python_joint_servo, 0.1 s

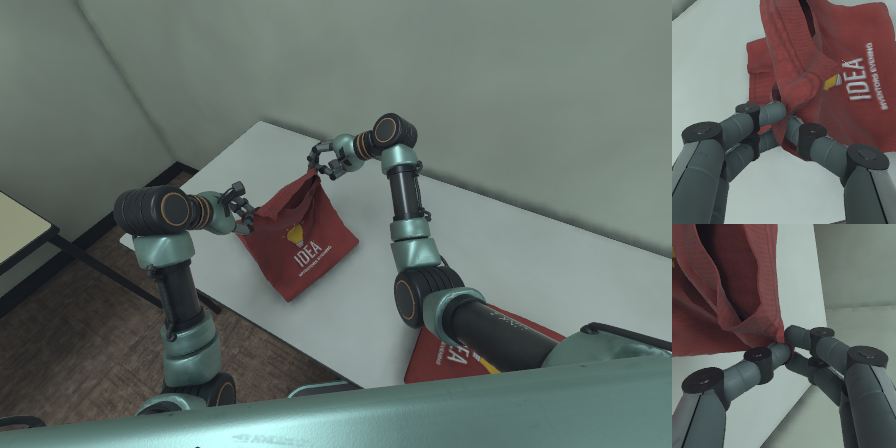R joints 34 -10 82 34 -86 -38, 656 -10 233, 37 69 -62, 48 42 77, 0, tips 0 -4 141, 12 8 145, -12 7 144. L joints 9 -5 129 13 -104 31, 511 156 230, 55 -29 -78, -79 -48 -38, 0, tips 0 6 142, 12 -7 144, -12 -7 145. Torso joints 718. Base. Head -6 54. Camera 124 -9 710, 58 -6 -81, -10 -100 0
right.servo_j([0.596, -0.171, 1.439, 0.595, -1.498, -0.667])
right.gripper.move(0.000)
right.move_thumb(0.000, -0.004, 0.141)
right.move_index(0.012, 0.008, 0.145)
right.move_middle(-0.012, 0.007, 0.144)
left.servo_j([0.161, -0.084, 2.259, 0.226, -1.810, 0.543])
left.gripper.move(0.000)
left.move_thumb(0.000, 0.006, 0.142)
left.move_index(0.012, -0.007, 0.144)
left.move_middle(-0.012, -0.007, 0.145)
torso.move(0.718)
base.move(0.000, 0.000, 0.000)
head.move(-0.099, 0.950)

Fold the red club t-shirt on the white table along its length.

right.servo_j([0.597, -0.169, 1.436, 0.597, -1.496, -0.667])
right.move_thumb(0.000, 0.017, 0.128)
right.move_index(0.012, -0.010, 0.135)
right.move_middle(-0.012, -0.010, 0.135)
left.servo_j([0.162, -0.086, 2.257, 0.224, -1.810, 0.542])
left.move_thumb(0.000, -0.015, 0.128)
left.move_index(0.012, 0.010, 0.136)
left.move_middle(-0.012, 0.011, 0.135)
